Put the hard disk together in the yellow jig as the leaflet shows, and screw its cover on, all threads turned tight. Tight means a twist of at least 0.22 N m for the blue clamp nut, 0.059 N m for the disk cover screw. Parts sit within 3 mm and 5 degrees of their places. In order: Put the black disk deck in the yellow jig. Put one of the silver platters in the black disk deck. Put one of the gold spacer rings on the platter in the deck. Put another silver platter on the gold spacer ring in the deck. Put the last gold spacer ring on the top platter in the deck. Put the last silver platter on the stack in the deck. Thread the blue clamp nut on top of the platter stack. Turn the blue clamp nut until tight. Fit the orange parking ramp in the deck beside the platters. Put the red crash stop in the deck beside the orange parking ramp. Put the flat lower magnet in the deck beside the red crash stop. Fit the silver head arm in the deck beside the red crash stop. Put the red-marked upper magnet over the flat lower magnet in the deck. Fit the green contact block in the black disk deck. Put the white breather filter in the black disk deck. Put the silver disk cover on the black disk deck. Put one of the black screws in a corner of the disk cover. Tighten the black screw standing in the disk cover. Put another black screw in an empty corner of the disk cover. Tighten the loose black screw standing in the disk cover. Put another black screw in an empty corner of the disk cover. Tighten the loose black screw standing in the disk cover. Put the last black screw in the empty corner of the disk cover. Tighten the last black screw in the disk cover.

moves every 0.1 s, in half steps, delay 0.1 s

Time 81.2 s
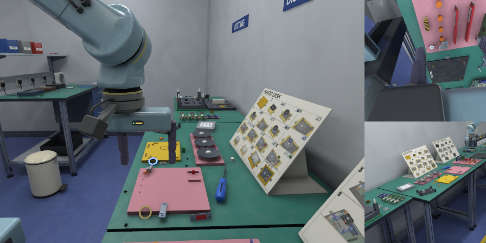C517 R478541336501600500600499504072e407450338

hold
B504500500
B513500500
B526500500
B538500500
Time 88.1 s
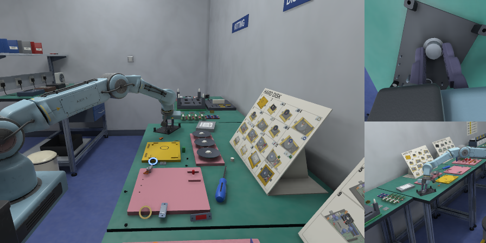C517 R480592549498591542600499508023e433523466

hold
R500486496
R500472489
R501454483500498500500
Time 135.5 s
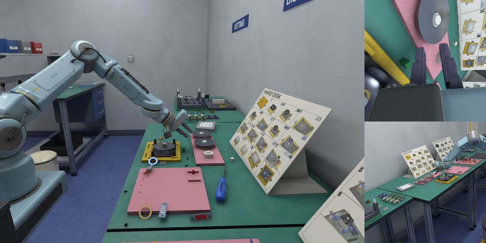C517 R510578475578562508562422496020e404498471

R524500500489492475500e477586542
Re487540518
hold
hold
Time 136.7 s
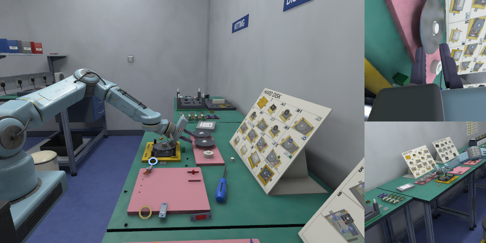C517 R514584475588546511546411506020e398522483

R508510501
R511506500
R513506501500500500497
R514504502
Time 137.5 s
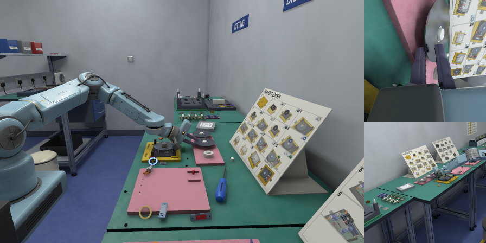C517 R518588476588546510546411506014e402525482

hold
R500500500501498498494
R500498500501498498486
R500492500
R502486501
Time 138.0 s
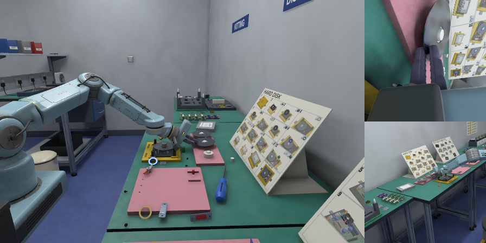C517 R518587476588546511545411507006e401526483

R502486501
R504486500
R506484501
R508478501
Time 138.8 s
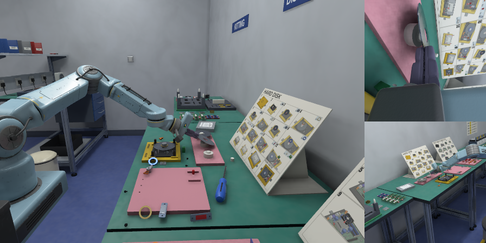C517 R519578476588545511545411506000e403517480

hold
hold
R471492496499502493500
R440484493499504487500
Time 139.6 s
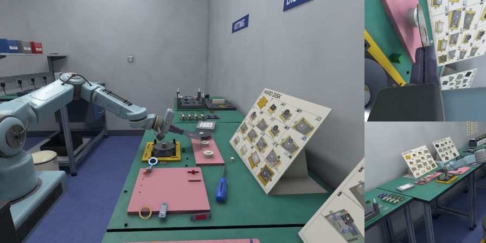C517 R500572474595531508531405504000e381526486

R397512485501506474500
R406522489502506477500
R426526489501506483500
R449524492500504489500
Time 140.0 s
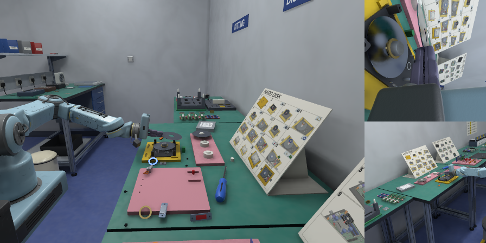C517 R478575472599514505514401501000e352549487

R476516496
R492506499499500497500
hold
hold
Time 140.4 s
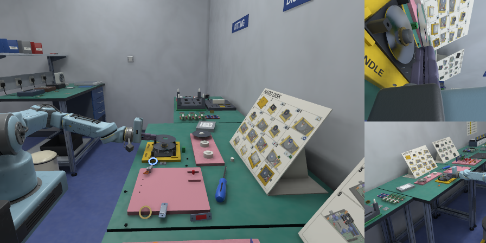C517 R473578471599510504510400501000e343560483

R499510502
R496520505
R495524506501498503500
R495520506
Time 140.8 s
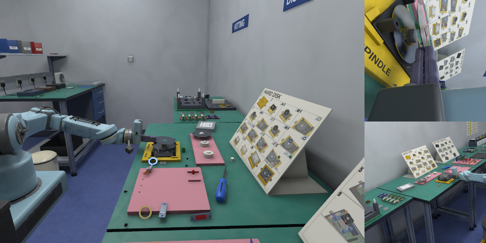C517 R472581472599510504510401501000e342562483

R497512503
R497506501
hold
hold
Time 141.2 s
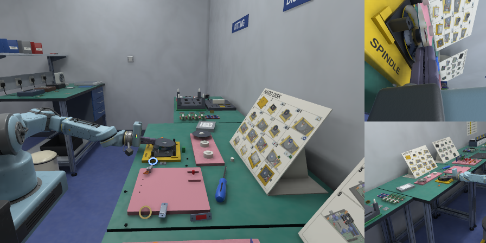C517 R472583472599511505511401501000e342563483

hold
R500504500
R500508500
R500510500
R500510500
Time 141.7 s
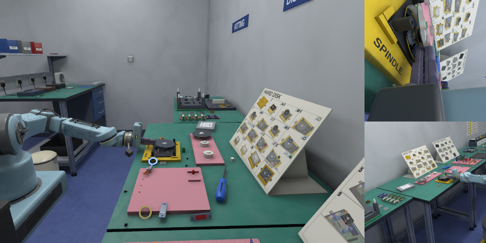C517 R472584472599511505511401501000e342564482

hold
hold
hold
R500500500500500500510
R500500500500500500503
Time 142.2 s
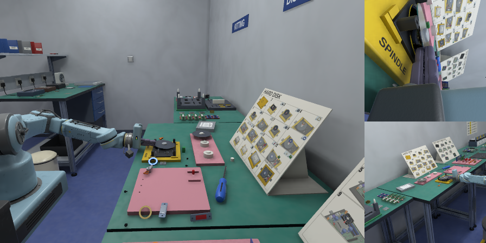C517 R472585472599511505511401501000e342566482

R497500501500500500508
R494500499
R489498500500500500503
R489498500
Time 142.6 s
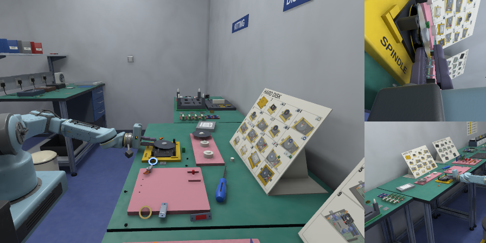C517 R471585472599511505511401501012e341566482

R487500501
R483500499
R481494498
R483486499
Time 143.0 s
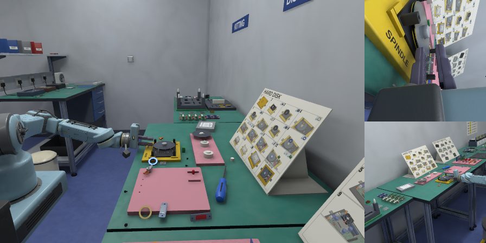C517 R469585472599511505511401501014e338565481

R485476500
R490466502
R496470500
hold
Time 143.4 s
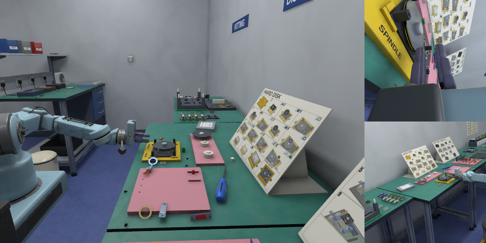C517 R465580472599511505511401501014e335560480

hold
hold
R504488476501508498533
R509478451502518496500
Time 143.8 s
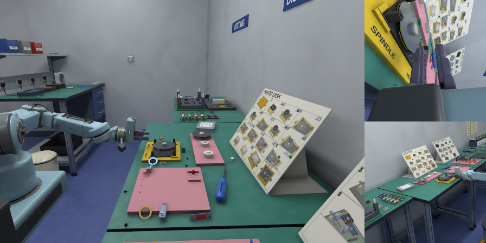C517 R465578472599511505511401501014e335559481

R513478438505526498500
R512484435508532497500
R514488440510536498500
R514492449512536499500
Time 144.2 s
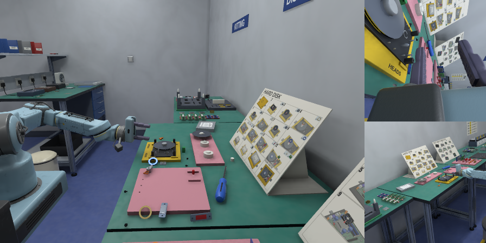C517 R467574460599510488509401495047e338557482

R518494455515536500500
R520494461515536500500
R522496466515536500500
R522496466517536501500
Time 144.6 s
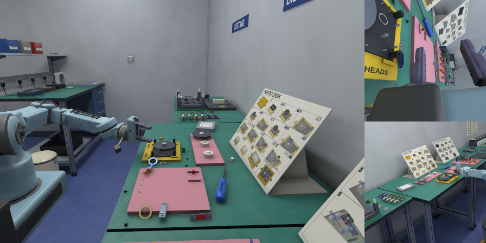C517 R471572449592512463506402482047e345555485

R521496463519536502500
R518496464519536502500
R516496463517536501500
R513498460519538502500
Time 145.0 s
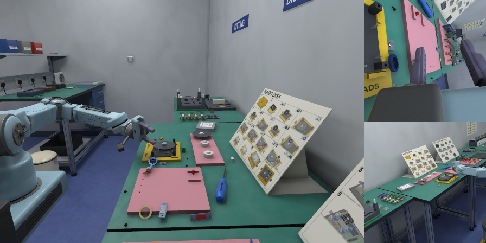C517 R476572442579520442500405468047e356551487

R512498459521538503500
R509498460521538503500
R505498459521540503500
R504498458523540504500
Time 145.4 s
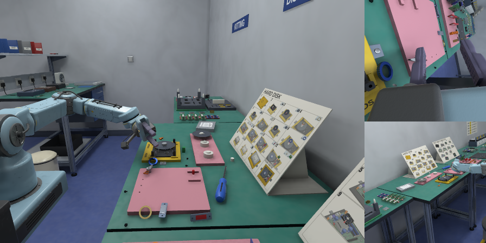C517 R479571433559532426491411455047e369545489

R501500459525540502500
R498500460525542502500
R496500459527544503500
R494500460528544501500
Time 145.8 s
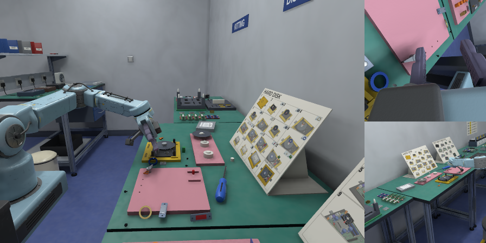C517 R479571424534547419477420444047e384535488

R491502461528544501500
R489504462530544502500
R488504464530544500500
R485504465533546499500
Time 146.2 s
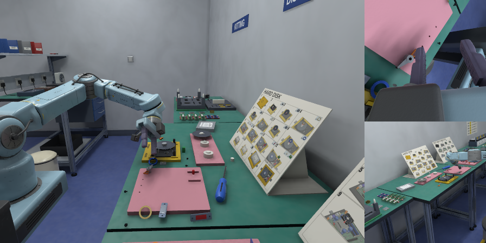C517 R478572416510562423461431439047e399524483

R485506469533548499500e565456461
R487506470533548499500e565458457
R488506473532548497500
R489506471533550495500
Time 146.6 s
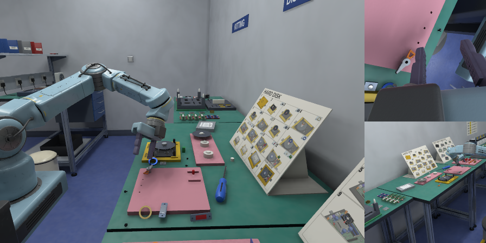C517 R474573408484581444437448443047e413514475

R493508473535550496500
R497506472536550494500
R501506474534552493500
R502506475532552492500
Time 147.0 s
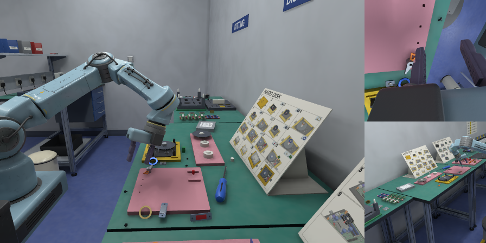C517 R473575401472593476416464459047e427504462

R508504473533552491500e553476436
R509504469533552491500
R512504468531552490500
R514504464530554487500
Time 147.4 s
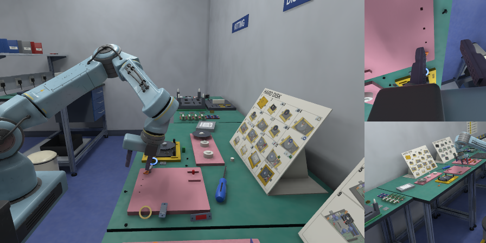C517 R474576395475596511403477488047e438498448

R515504461530554487500
R516504455529552489500
R518506449526548492500
R518506440522542495500e544508421
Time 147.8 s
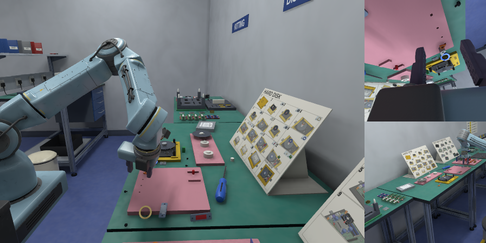C517 R477577388491593536403484519047e448495433

R516508435519526502500e544512417
R515512432515512507500
R512522440510502507500
R509530449506496505500
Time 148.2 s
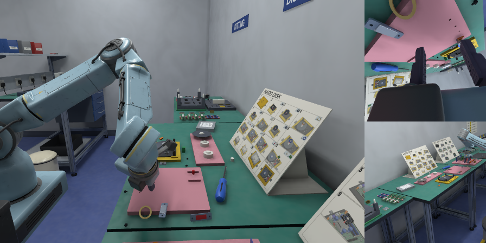C517 R481579373503586552411479541047e458497415

R507534464503496503500
R504534476501498503500
R500522489
hold
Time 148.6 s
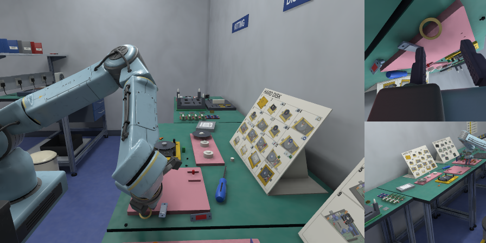C517 R483586364499584554411474538047e464503404

R500500500
hold
R500500500501498498493
R500502500504492495500
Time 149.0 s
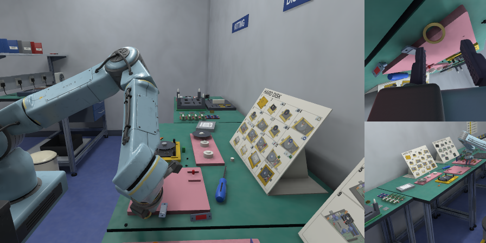C517 R483587364499584554411474538047e464503404

R500506500506486492500
R499510497510482487500
R498510499511478485500
R499512502510482487500
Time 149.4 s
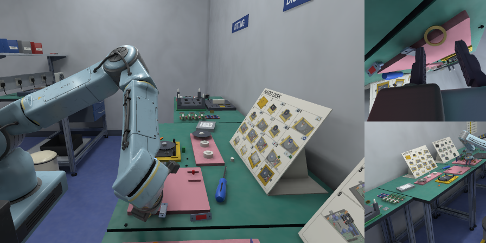C517 R483589364499581558407478528040e464503399

R500516511507486490500
R499518513
R498514510500498500496
hold
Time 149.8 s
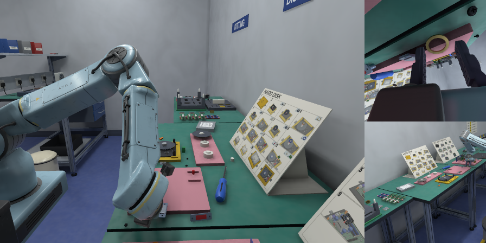C517 R482592365498578562403484517040e465503396

R497502501
R497500501500500500464
hold
hold
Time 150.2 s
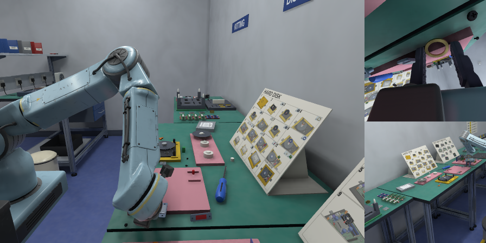C517 R482593366498578562403484517032e465504396

hold
hold
hold
R501488492
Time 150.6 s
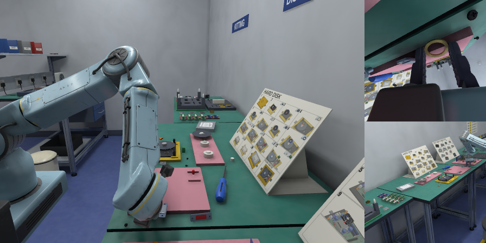C517 R482593366497578562403484517031e465503396

R501474487
R501460498
R500456520498500499500
R500456548494500499500e475468561
